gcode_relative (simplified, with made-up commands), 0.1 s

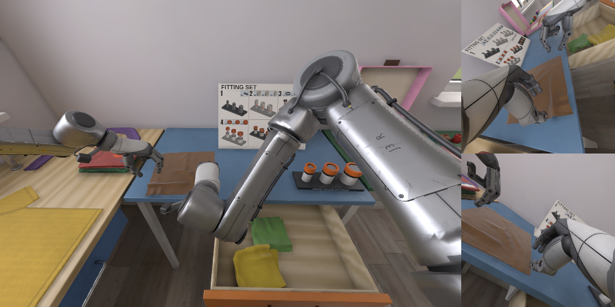R 537 81 821, 48 0 -88, 88 -1 48, 26, tips 15 29 134, 26 71 136, 7 71 135, -11 43 71. L 577 293 831, 3 -7 -100, -41 91 -7, 45, tips 14 -20 134, 25 -81 135, 7 -81 135, -11 -43 71. Base. Head 0 38. Camera 141 3 1256, 79 0 -62, 0 -100 0

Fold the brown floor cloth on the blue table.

T2 G91 G1 X0.4 Y0.1 Z0.2 A0.0 B0.0 C0.0 S44.7
